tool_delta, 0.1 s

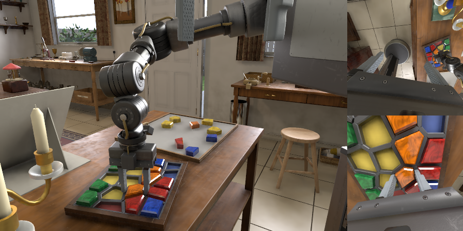R -102 369 558, 1 100 0, 99 -1 -15, 50. L 55 -12 285, 0 100 0, -64 0 77, 110. Base. Camera 406, 0 29 96, 100 0 0

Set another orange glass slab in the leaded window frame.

R501500496500500500510 L500500500 B500500500
